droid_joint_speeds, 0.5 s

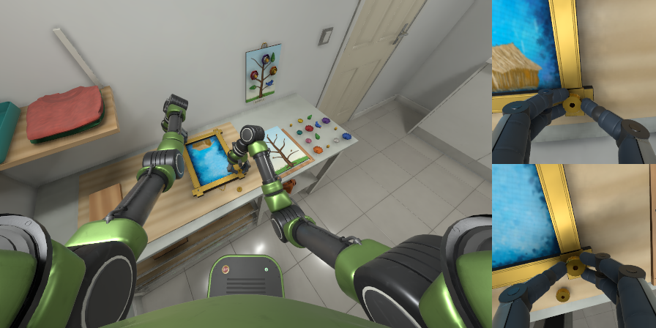R joints -22 25 92 40 -109 110, 540 33 857, 2 -5 -100, 32 -94 5, 15, tips 0 -17 144, 12 16 146, -12 15 146. L joints 8 54 40 -38 -98 -86, 732 370 855, 1 -4 -100, -27 96 -4, 15, tips 0 16 144, 12 -15 145, -12 -16 145. Torso joints 543. Base. Head 0 55. Camera 107 2 1538, 57 0 -82, 0 -100 0

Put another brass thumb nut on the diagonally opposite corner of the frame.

[0.01, -0.01, 0.02, 0.00, -0.01, 0.00, 1.00, 0.000, 0.000, 0.000, 0.000, 0.000, 0.000, 0.000, 0.000, 0.000, 0.00, 0.03, -0.05, 0.00, 0.02, 0.01, 1.00, 0.000, 0.000, 0.000, 0.000, 0.000, 0.000, 0.000, 0.000, 0.000, 0.000, 0.000, 0.000, 0.000, 0.00, 0.00]
